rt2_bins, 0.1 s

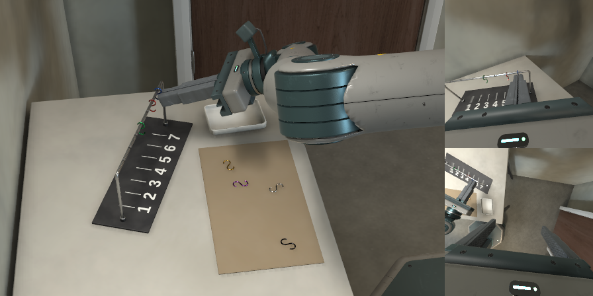R 557 -459 355, 0 0 -100, 0 -100 0, 128. L 670 -198 99, 85 -33 -41, -36 -93 1, 1. Camera 703 870 927, -9 -74 -67, -99 13 -1

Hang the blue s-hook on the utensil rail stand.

0 128 128 128 128 128 128 0 127 128 129 128 128 128 255
